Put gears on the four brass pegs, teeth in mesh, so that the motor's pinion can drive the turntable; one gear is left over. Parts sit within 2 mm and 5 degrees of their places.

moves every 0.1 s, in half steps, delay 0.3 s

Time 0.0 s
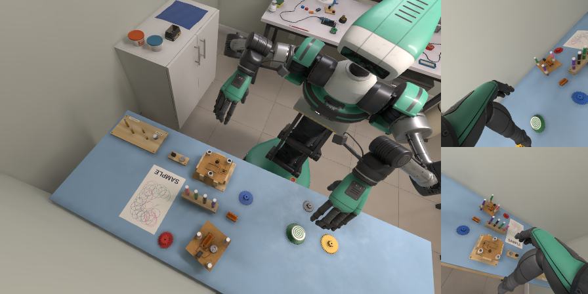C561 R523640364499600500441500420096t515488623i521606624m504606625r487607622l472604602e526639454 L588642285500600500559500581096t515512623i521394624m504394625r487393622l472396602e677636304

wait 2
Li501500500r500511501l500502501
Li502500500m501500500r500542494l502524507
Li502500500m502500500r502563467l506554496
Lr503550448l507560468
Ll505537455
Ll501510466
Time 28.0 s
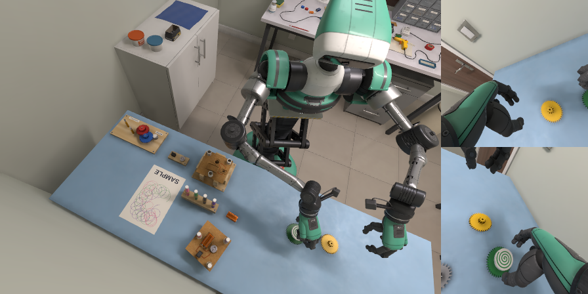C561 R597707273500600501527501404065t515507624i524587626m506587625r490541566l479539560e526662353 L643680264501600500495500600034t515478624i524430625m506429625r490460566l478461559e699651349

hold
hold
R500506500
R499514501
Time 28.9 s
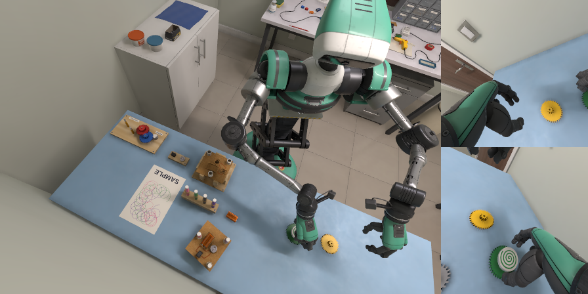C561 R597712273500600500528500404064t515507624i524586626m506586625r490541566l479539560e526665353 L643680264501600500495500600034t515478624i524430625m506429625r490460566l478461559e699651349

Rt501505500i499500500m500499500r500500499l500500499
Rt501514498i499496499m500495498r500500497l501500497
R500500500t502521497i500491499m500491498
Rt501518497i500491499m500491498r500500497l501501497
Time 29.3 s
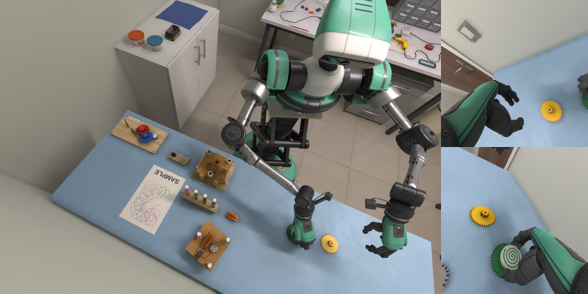C561 R597714273500600500527500404053t515513624i524581626m506580625r490541566l479539560e526665354 L643680264501600500495500600034t515478624i524430625m506429625r490460566l478461559e699651349

Rt501521496i499488498m500487497r500500497l501500497
Rl500500498
Rr500500497l500500498
Ri499489499l500500498
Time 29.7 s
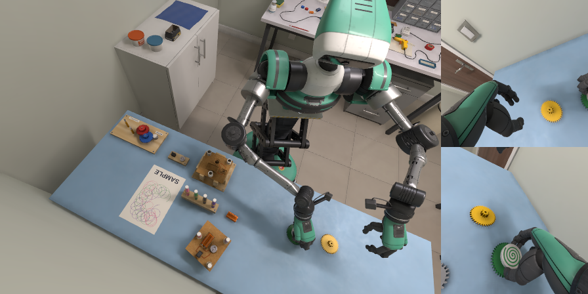C561 R597715273500600500528500404049t515516624i524580625m507579625r490541562l479539556e526665354 L643680264501600500495500600034t515478624i524430625m506429625r490460566l478461559e699651349

R499488501r499500497l500501498
R496474502 L499500501
R489448500 L494508500
R482428499r500501498l500501499 L489520500
R470414497 L479542499
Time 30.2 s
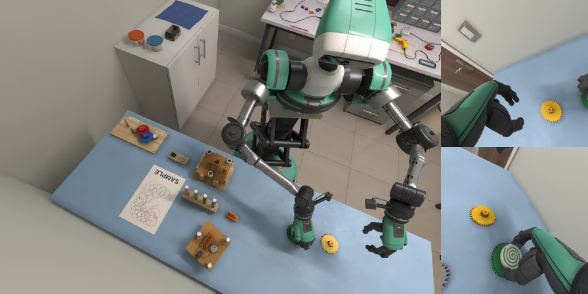C561 R597713273500600500528500404049t515516624i524580625m507579625r490540559l479540553e526665354 L643680264501600500495500600034t515478624i524430625m506429625r490460566l478461559e699651349

R457414495 L469560498
R452410496500498500500 L460576498
R450412497r500502499l500501499 L458582498500498500500
R455416498 L463582498
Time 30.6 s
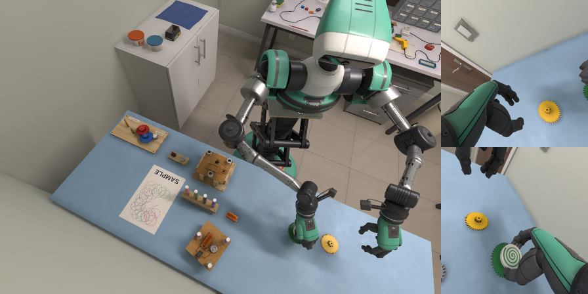C561 R592698272500600500527500404049t515516624i524580625m507579625r490541557l478541552e521658354 L640686264501600500495500600034t515478624i524430625m506429625r490460566l478461559e696654349

R462428497 L473572499e479524499
R470448497 L486552500499500501500
R482466499 L494532500
L497514500
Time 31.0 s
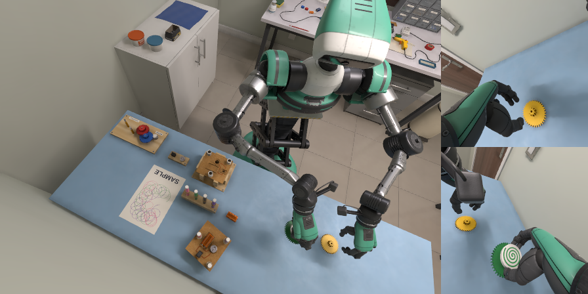C561 R581679271500600500528500404049t515516624i524580625m507579625r490543556l478542551e517651355 L631705263501600501494499600034t515478624i524430625m506429625r490460566l478461559e690661348

R497494500 L499504501
R500500500
hold
hold
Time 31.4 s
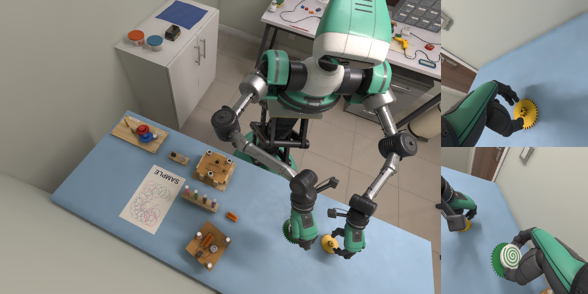C561 R578674271500600500528500404049t515516624i524580625m507579625r490543556l478542551e516649355 L630709263500600500494500600034t515478624i524430625m506429625r490460566l478461559e690663348

hold
L500506500
L500512500
L500522500
L500528500t500498500i500503500m500503500
L500526500t500493500i500508500m500509500
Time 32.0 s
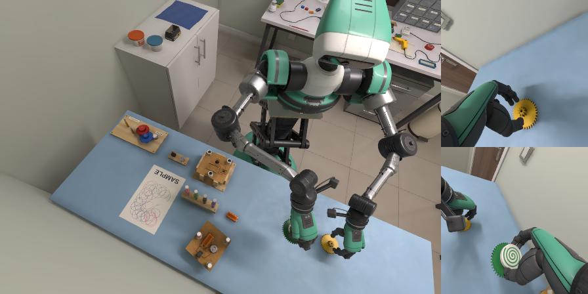C561 R578674271500600500528500404049t515516624i524580625m507579625r490543556l478542551e516649355 L630710263500600500494500600034t515478624i524430625m506429625r490460566l478461559e690663348

L500518500t500489500i500512500m500512500
Lt500490501i500505500m500505500
L501502501t500497501i500505500m500504500
Lt501495498i499503499m500503498
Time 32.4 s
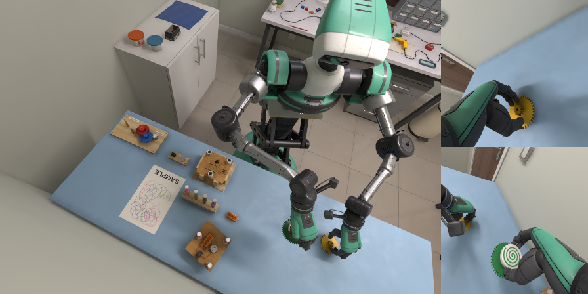C561 R578674271500600500528500404049t515516624i524580625m507579625r490543556l478542551e516649355 L630716262500600500494500600024t515474624i524435626m506435626r490460566l478461559e689665349

L500502500t502488495i499508497m500508496r500500497l501500497
Lt502481492i498510496m500510495
Lr500500497
Lt502481494i498510497m500510497r500500497l501499498
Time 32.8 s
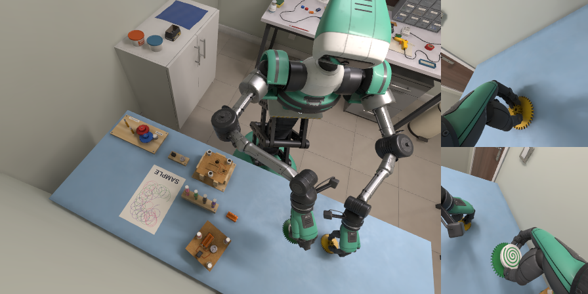C561 R578674271500600500528500404049t515516624i524580625m507579625r490543556l478542551e516649355 L630716262500600500494500600016t515470625i524439626m506439625r490460565l478461559e689666349

Lm500510496l501499498
R499498501 L501498501r500500497l500500498
R487498505 L499486501r500500497l500500498
R472500506500502500500 L496466502500502500500
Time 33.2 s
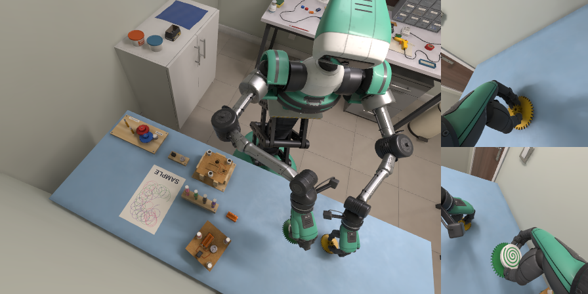C561 R578674271500600500528500404049t515516624i524580625m507579625r490543556l478542551e516649355 L630716262500600500494500600013t515469624i524440625m506441625r490460561l479460556e689666349

R445500514 L485436507500510500500r500499498l500499498
R424498522500502500500 L475412512500518500500e508462491
R413496525t500522496m500489498 L464398518500524500500
R416498522499502499500 L458398524500524500500r499499498l500499499
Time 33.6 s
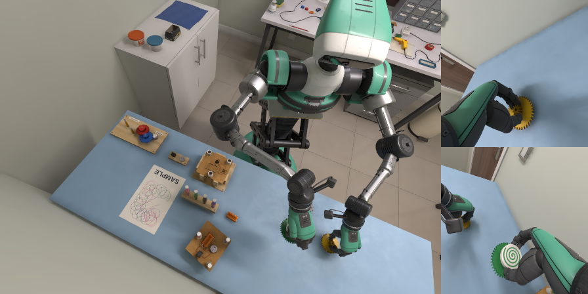C561 R572675272500600500527500404049t515516624i524580625m507579625r490543556l478542551e512649358 L629710263500600500497500600013t515469624i524441625m507441625r490459558l479460553e690663348

R437500517500502500500 L455402524500524500500
R459498511 L460410519500522500500
L469432515503516500500
R496500502 L482456510501510501500
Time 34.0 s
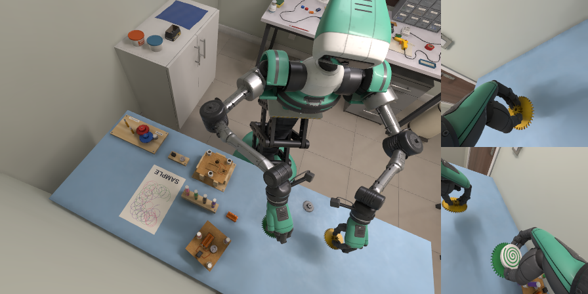C561 R555675276500600499526499403049t514516624i524580625m507579625r490543556l478542551e503649368 L620688267500600499514501599013t515469624i524441625m507441625r490458556l478458551e689655346

L492480503
L499494501
hold
hold
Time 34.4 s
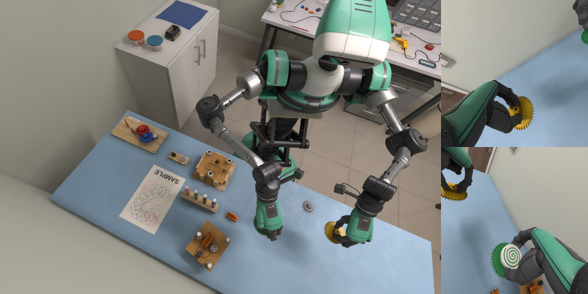C561 R553674277500600500526500403049t514516624i524580625m507579625r490543556l478542551e502649369 L616678270500600500522500597013t515469624i524441625m507441625r490458556l478458551e687651345

hold
hold
Rt502522496
hold
L500500500
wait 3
B500499498
B501496492
